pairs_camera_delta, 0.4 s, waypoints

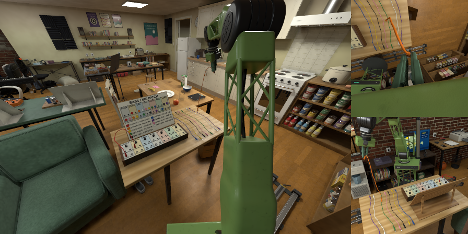R 287 -338 870, 25 73 64, 73 -57 37, 9. Base. Head -2 35. Camera 1493, 0 -82 -57

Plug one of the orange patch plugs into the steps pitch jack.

position x=+5 y=+9 z=-16 rotation rx=-1.6 ry=+0.0 rz=-0.1 grip=-9 | base forward=+0 left=+0 turn_left=+0.0 | head pan=-0.1 tilt=+0.0
